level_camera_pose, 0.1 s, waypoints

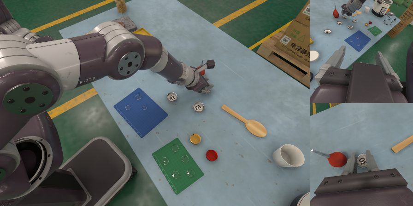R 201 583 427, 67 68 29, 39 0 -92, 29. L -324 428 414, 83 44 -33, -30 -13 -94, 94. Camera 627, -4 87 50, 100 5 0
R550646357567568529539500408029 L419607354583544467470487406094

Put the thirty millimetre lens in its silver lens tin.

R550646357567568529539500408027 L419607354584544467470487406094
